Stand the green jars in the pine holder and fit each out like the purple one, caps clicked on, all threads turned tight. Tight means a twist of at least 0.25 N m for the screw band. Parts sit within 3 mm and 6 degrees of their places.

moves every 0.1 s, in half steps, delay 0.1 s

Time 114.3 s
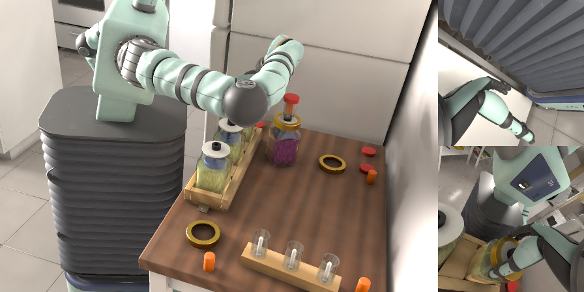C533 R528641524499600499422499563068t518498606i523577605m505582605e521600446 L448752625500600500432500573081t513510603i518411604m503411605e393650636

Rt498498500i499501501m500502501
Rt497498499i498505500m500506500
R499498502t496495499i497510499m499506500
Rt497495499i496510498
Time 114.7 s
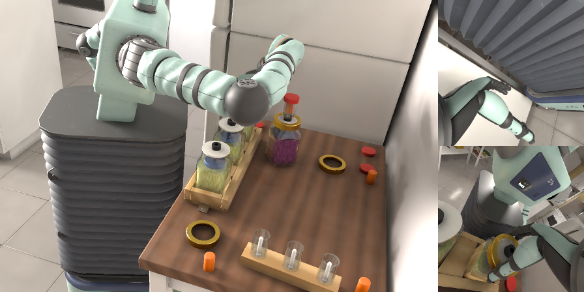C533 R529641525499600499422500563077t516495605i522582605m505586606e522600446 L448752625500600500432500573081t513510603i518411604m503411605e393650636

R498490499i496506499
R498484499t499497499m499501500
R497482501i499499501
R497480501
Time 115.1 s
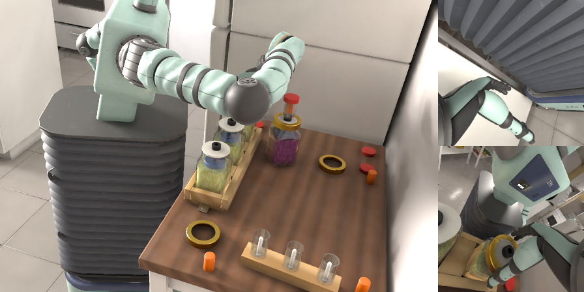C533 R529639525500600499422500563081t514491604i518590604m504589605e521599446 L448752625500600500432500573081t513510603i518411604m503411605e392650636

R498484499
R498488499i500501500
R498492499
hold
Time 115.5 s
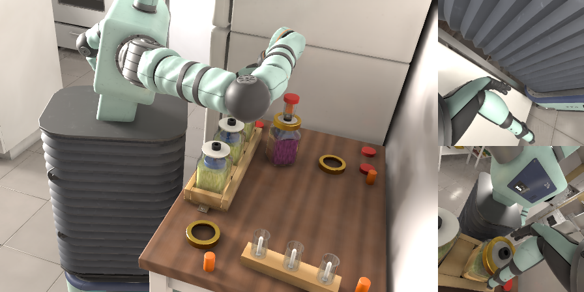C533 R529637525500600499422500563081t513490603i518588605m504590605e521598446 L448752625500600500432500573081t513510603i518411604m503411605e392650636

hold
hold
hold
R497498501
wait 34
R498508499
R498516499
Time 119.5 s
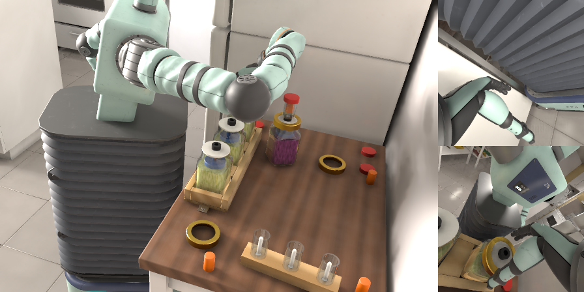C533 R529637525500600499422500563081t513490603i518589604m504590605e521597446 L448752625500600500432500573081t513510603i518411604m503411605e392650636

R498518499
R498516499
R498508499
hold
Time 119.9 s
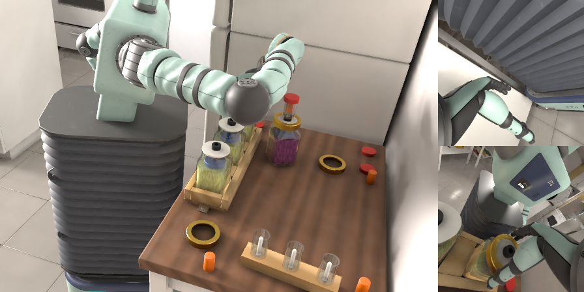C533 R529641525500600499422500563081t513490603i518589604m504590605e522599446 L448752625500600500432500573081t513510603i518411604m503411605e392650636

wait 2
R498498499
hold
Rt499509501i500492501m500495500
R497498501
Ri500493501
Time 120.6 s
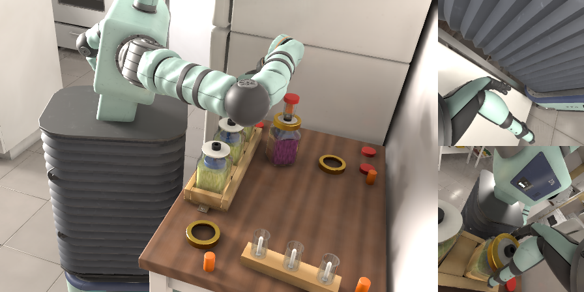C533 R529641525500600499422500563080t513494604i518585605m504587605e521600446 L448752625500600500432500573081t513510603i518411604m503411605e392650636

Rt500505500i500499500m500496500
R498496499t500499500m500495500
hold
Rt500502500m500501500
Rt500513501i499493501m500498500
R498498499500508500500t501523500i499486501m500494500
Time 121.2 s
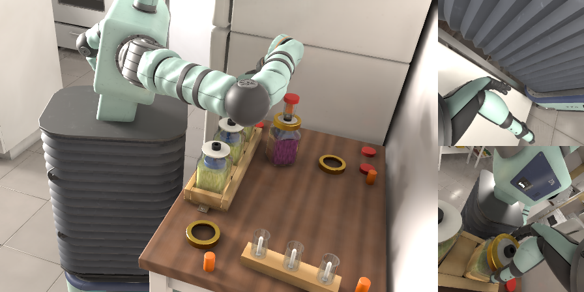C533 R528641525500600499422500563073t513496604i518583605m504582605e521600446 L448752625500600500432500573081t513510603i518411604m503411605e392650636

R498498499500520500500t501529499i499481501m500491500
R498496499500528500500t502527499m500491500
R497496501501532498500t504527499i498481501m500490500
R499498502501526498500t507527499
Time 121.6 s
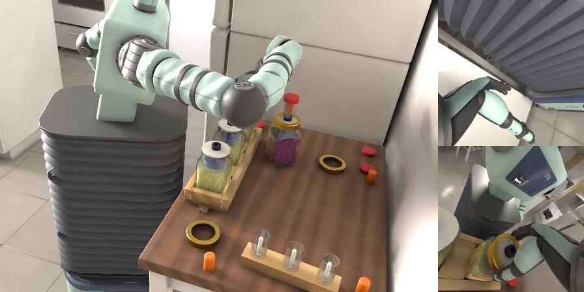C533 R528641524500600499431500572068t508500604i520581605m504582605e519600443 L448752625500600500432500573081t513510603i518411604m503411605e392650636

R499498502502514501500t511527499
hold
Rt515527499m498490500
hold
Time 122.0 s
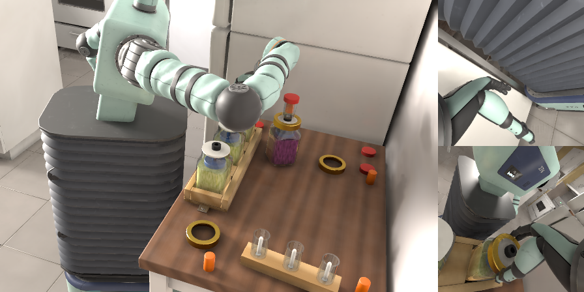C533 R528641525500600500439500579068t505501604i521580606m505582605e517600441 L448752625500600500432500573081t513510603i518411604m503411605e392650636

R499496502498502499500t508514501i497491501m499495500
R497496501498498499500t499500500i499500500m501500500
R498498499500498500500t499499500i500501500m501501500
Rt499499500i500502500m501502500
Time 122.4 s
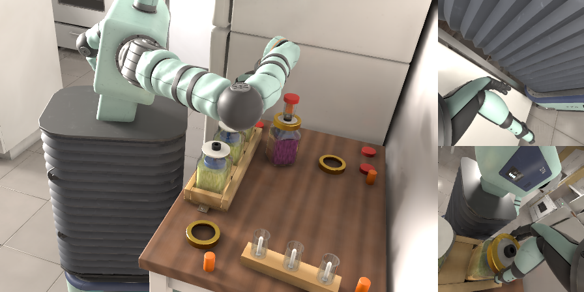C533 R528641525500600500437500577070t506499604i521581605m504582605e518600442 L448752625500600500432500573081t513510603i518411604m503411605e392650636

Rt500499500i500502500m500503500
Rt500498500i500502500m500503500
Rt503492499i499506499m500506500
Rt505492499i498505499m499505500
R497494501t506494500i497504499
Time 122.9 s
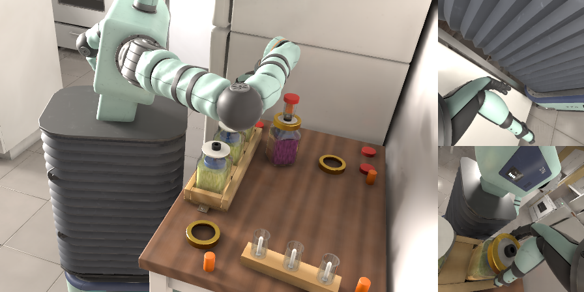C533 R529641525500600500437500578078t506495604i521585605m505586606e518600442 L448752625500600500432500573081t513510603i518411604m503411605e392650636

R497486501
R498482499t503500500
R498480499
R497482501
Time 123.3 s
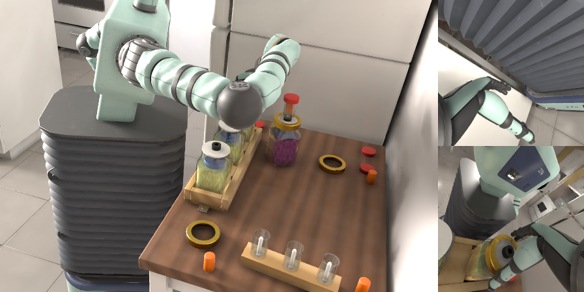C533 R528640525500600500437500578081t511489603i518589604m504589606e518599442 L448752625500600500432500573081t513510603i518411604m503411605e392650636

R497486501
R498490499
hold
hold
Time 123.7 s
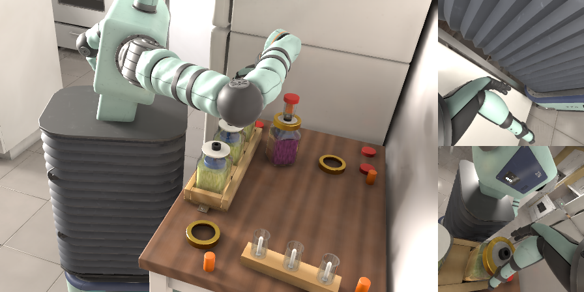C533 R528637525500600500437500578081t512490603i518589604m504589606e518598442 L448752625500600500432500573081t513510603i518411604m503411605e392650636

hold
R504488484500492500500t500507501i499495501m500495499
R508480464500484500500t500512501i499489501m500489499
R516486435500472500500t500512501i500488501m500488500
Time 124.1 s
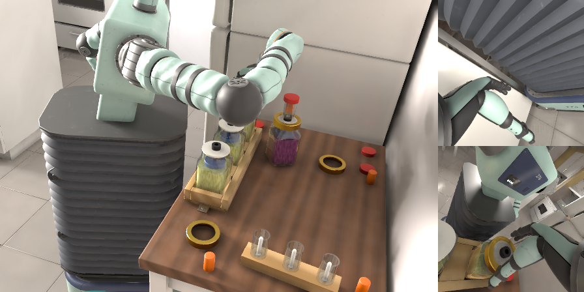C533 R529636523500600500436500576081t512491603i518588605m504589605e517597442 L448752625500600500432500573081t513510603i518411604m503411605e392650636

R526494407500460500500i500488500m500487500
R530500391500454500500t501506500i500496500m500494501
R532504388498452499500t500503498i500496500m500495500
R532506388498452499500t500498500m500499500
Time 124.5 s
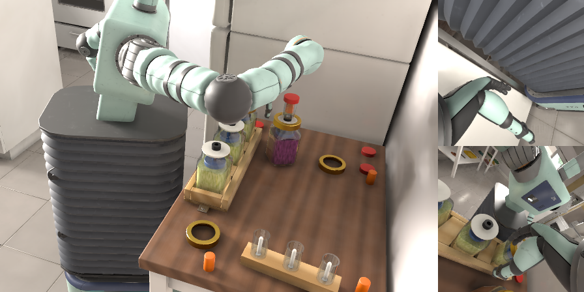C533 R535635501500600501415499552057t513504605i518574605m504574605e511594437 L448752625500600500432500573081t513510603i518411604m503411605e392650636

R530506387498452499500t500506500i500492500m500495500
R530508387498452499500t500503500i500497500m500498500
R532512388496452498500t500506500i500497500
R532514388496452498500t501515498i500492499m500494499
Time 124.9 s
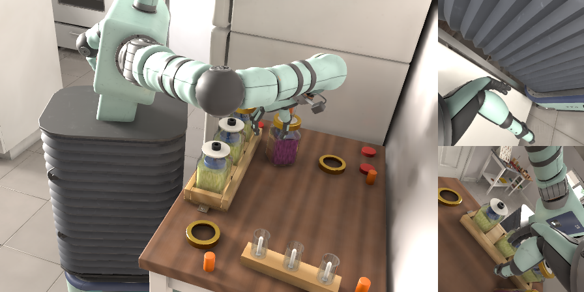C533 R543637476500600502402499519049t513508605i518569606m504571605e507589435 L448752625500600500432500573081t513510603i518411604m503411605e392650636

R532516388496452498500t500500499i500500499m500499500
R532516388496450498500t500497500i500503500m500501500
R532514388496450498500
R530514387496452498500
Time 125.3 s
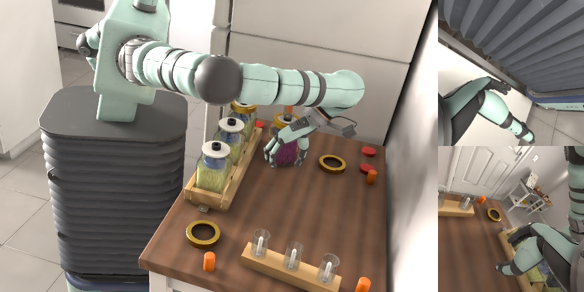C533 R550641452500600501402500482046t513511604i518569605m504570605e506584436 L448752625500600500432500573081t513510603i518411604m503411605e392650636

R531514385496450498500
R532514386496450498500
R532514388498450499500
R532516388498452499500
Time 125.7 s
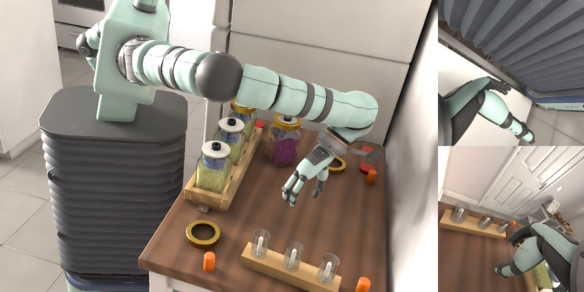C533 R557645427499600501414500448050t513508605i518571605m504571605e507583437 L448752625500600500432500573081t513510603i518411604m503411605e392650636

R531516389497452497500
R528512401497456497500
R524508417496462498500
R517506438496472498500
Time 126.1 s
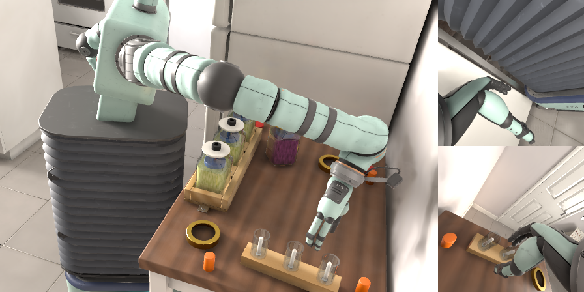C533 R563649406499600502433501425050t513508605i518571605m504571605e508587436 L448752625500600500432500573081t513510603i518411604m503411605e392650636

R511502459497482497500
R504500480497490497500
hold
hold
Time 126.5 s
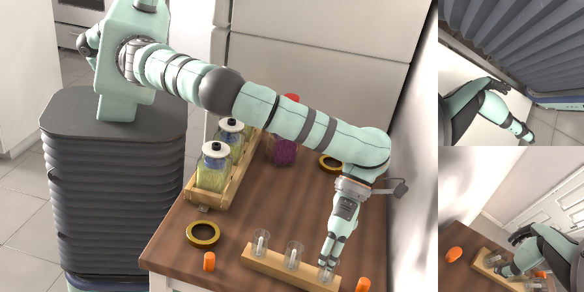C533 R566650396500600501445500416050t513508605i518571605m504571605e508589436 L448752625500600500432500573081t513510603i518411604m503411605e392650636

R499496502500500500500
hold
hold
hold
hold
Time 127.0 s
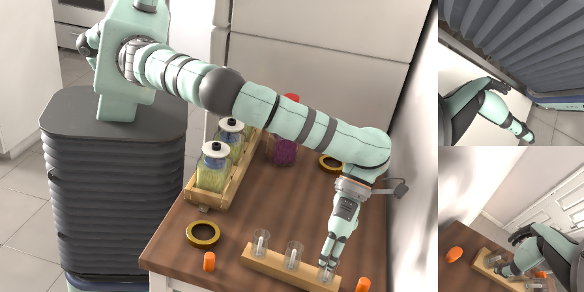C533 R566650396500600500445500416050t513508605i518571605m504571605e509590436 L448752625500600500432500573081t513510603i518411604m503411605e392650636

hold
R498494504
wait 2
R497496501
hold
R497502501
R497512501
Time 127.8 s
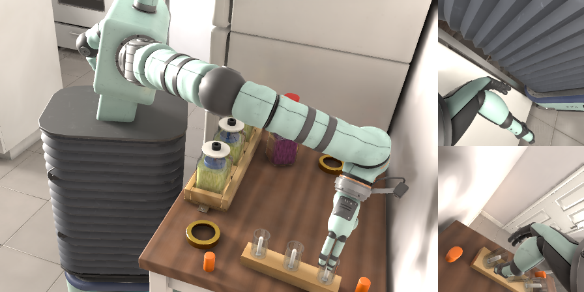C533 R566650396500600500445500416050t513508605i518571605m504571605e508589436 L448752625500600500432500573081t513510603i518411604m503411605e392650636

R499518502
R499522502
R497522501
R497520501
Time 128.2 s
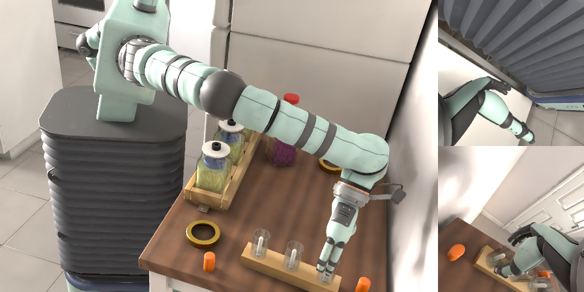C533 R566655396500600500445500416050t513508605i518571605m504571605e509592436 L448752625500600500432500573081t513510603i518411604m503411605e392650636

R498514504
hold
R497496501
hold
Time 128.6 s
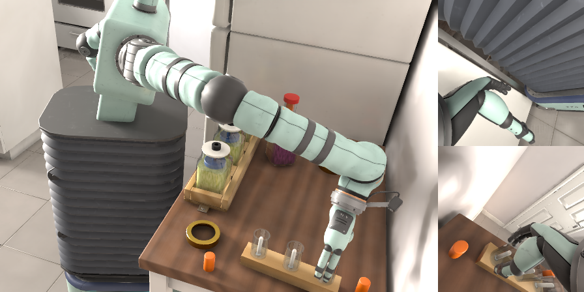C533 R566658396500600500445500416050t513508605i518571605m504571605e510593436 L448752625500600500432500573081t513510603i518411604m503411605e392650636

hold
Rt500504500i500495500m500495500
R499498502
Rt500504500i500495500m500495500
R497494501t500504500i500495500m500495500
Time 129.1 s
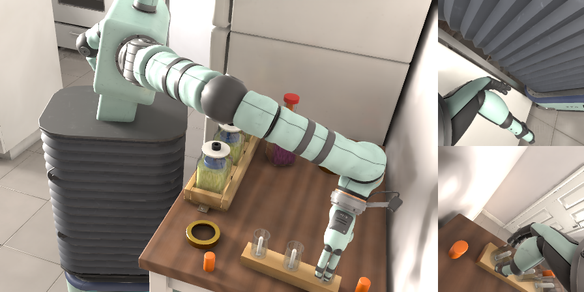C533 R566659396500600500445500416043t513511605i518567605m504567605e510593436 L448752625500600500432500573081t513510603i518411604m503411605e392650636

R497494501t500504500i500495500m500495500
Rt500504500i500495500m500495500
Rt500504500i500495500m500495500
Rt500505500i500495500m500495500
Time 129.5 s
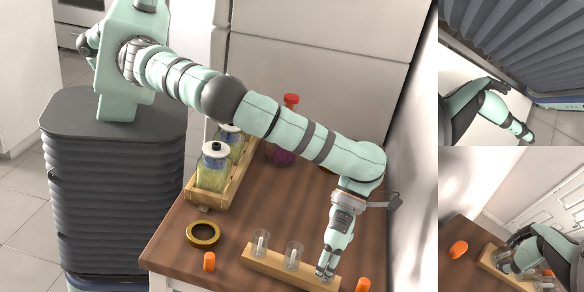C533 R566658396500600500445500416033t513515605i518561605m504561605e510593436 L448752625500600500432500573081t513510603i518411604m503411605e392650636

Rt500505500i500495500m500495500
R497494501t500500499i500494500m499500500
R497484501t500506499i500497499m500499499
R497472501t500512497i500495498m500497498
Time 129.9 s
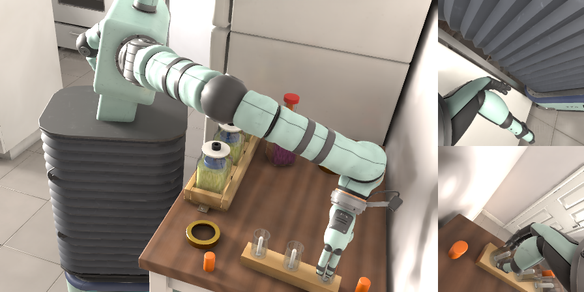C533 R566658396500600500445500416030t513515605i518557606m503559606e510593436 L448752625500600500432500573081t513510603i518411604m503411605e392650636

R498462504t501515497i500494498m500496499
R496458509t501511498i500495499m500497500
R490452528i500494498m500497499
R481446555
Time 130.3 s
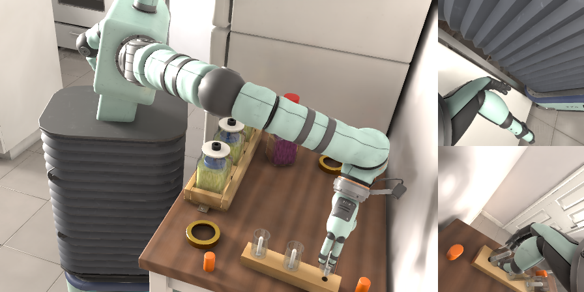C533 R566650398500600500445500416028t513518604i518558605m503559606e508590436 L448752625500600500432500573081t513510603i518411604m503411605e392650636

R473454586t501511498i499493498m500495498
R467464612t501512498i499492499
R465470622t501514497i499491498
R464472624
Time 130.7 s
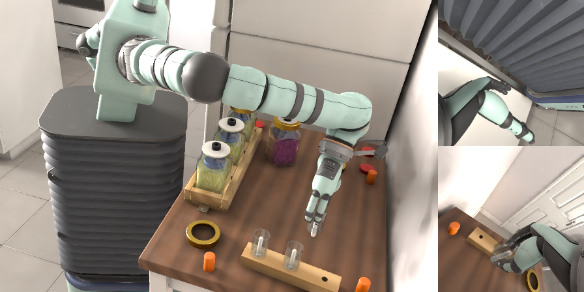C533 R561642414501600500446500416027t513518604i518558605m503559605e501582433 L448752625500600500432500573081t513510603i518411604m503411605e392650636

R464472624
R465470622
R465470622e517470522
R462472623e523470527
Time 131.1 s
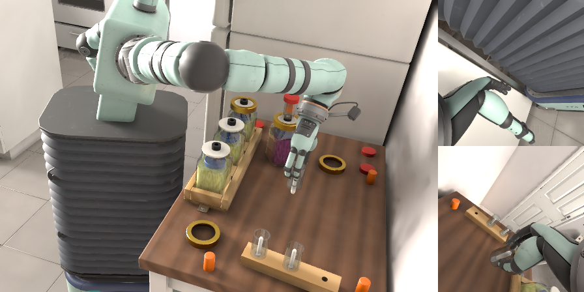C533 R552636444501600499446500416027t513518604i518557605m503559605e499577434 L448752625500600500432500573081t513510603i518411604m503411605e392650636

R462472623e529468534
R464470624
R465470622e540472545
R463472621e546478552
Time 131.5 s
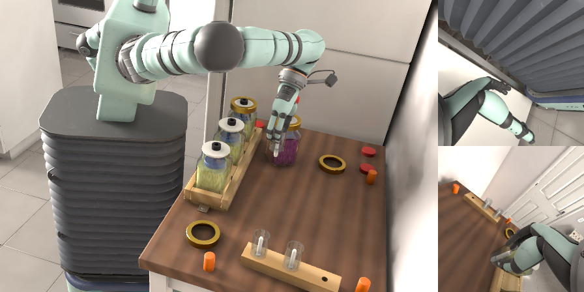C533 R546631468501600499446500416027t513518604i518557605m503559605e505570441 L448752625500600500432500573081t513510603i518411604m503411605e392650636

R463472621e550484558
R465472622e550480568
R464472624
R463472621
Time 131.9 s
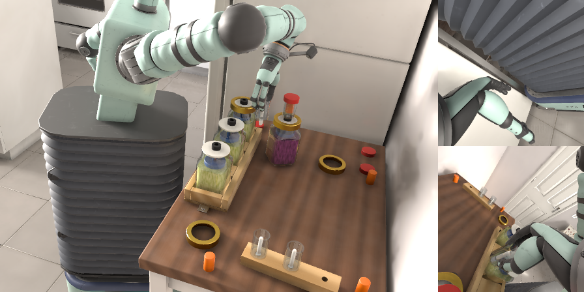C533 R538625494501600499446500416027t513518604i518557605m503559605e516565454 L448752625500600500432500573081t513510603i518411604m503411605e392650636

R465478611
R469486595
R477494571
R485500546
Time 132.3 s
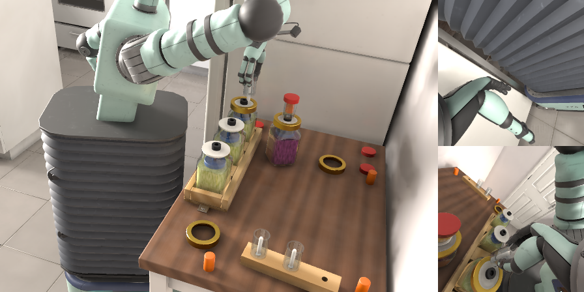C533 R530620520501600499446500416027t513518604i518557605m503559605e526565471 L448752625500600500432500573081t513510603i518411604m503411605e392650636

R491502522
R495500507
hold
hold
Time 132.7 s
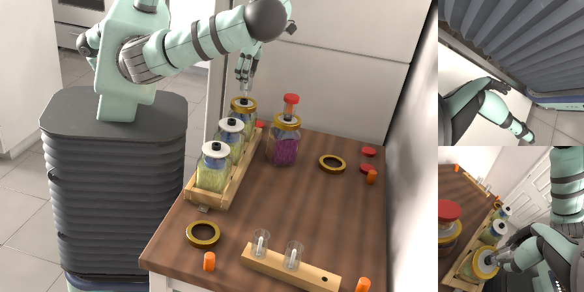C533 R529621525500600500445500416027t513518604i518557605m503559605e529567476 L448752625500600500432500573081t513510603i518411604m503411605e392650636

hold
hold
R499498497
R500498496
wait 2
